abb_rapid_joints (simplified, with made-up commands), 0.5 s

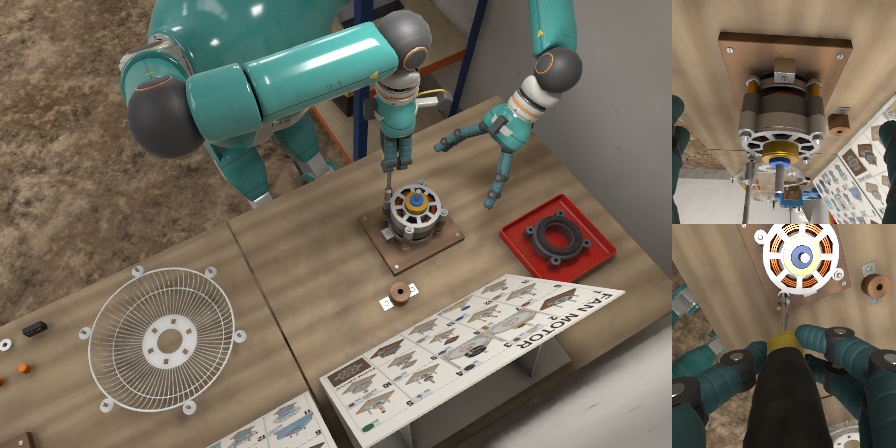R joints 147 52 -91 97 124 -89 106, 450 -34 255, 0 0 -100, 84 -54 0, 15, tips 0 -17 145, 12 15 145, -12 16 146. L joints 119 70 -90 92 -45 65 23, 527 108 134, -13 -56 -82, 97 -24 1, 126, tips 0 75 146, 12 -74 147, -12 -74 147. Torso joints 387. Base. Camera 762 -419 930, -36 30 -88, 68 73 -3
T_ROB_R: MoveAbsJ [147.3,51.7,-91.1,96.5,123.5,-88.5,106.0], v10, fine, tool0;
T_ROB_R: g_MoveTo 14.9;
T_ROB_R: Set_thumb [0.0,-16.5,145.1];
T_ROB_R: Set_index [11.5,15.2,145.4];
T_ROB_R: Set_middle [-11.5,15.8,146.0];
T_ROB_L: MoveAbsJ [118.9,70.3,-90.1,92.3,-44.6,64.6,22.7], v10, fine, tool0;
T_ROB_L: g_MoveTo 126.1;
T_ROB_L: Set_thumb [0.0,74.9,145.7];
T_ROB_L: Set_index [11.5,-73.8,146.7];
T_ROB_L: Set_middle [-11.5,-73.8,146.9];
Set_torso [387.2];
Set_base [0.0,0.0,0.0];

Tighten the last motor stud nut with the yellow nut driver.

T_ROB_R: MoveAbsJ [141.4,50.9,-82.9,95.1,119.0,-93.5,40.3], v80, fine, tool0;
T_ROB_R: g_MoveTo 0.5;
T_ROB_R: Set_thumb [0.0,4.5,135.1];
T_ROB_R: Set_index [11.5,-2.9,137.4];
T_ROB_R: Set_middle [-11.5,-2.1,138.0];
T_ROB_L: MoveAbsJ [119.0,70.3,-90.0,92.3,-44.6,64.7,22.7], v10, fine, tool0;
T_ROB_L: Set_thumb [0.0,75.6,145.8];
T_ROB_L: Set_index [11.5,-72.8,146.4];
T_ROB_L: Set_middle [-11.5,-72.9,146.5];
Set_base [-0.1,0.0,0.0];
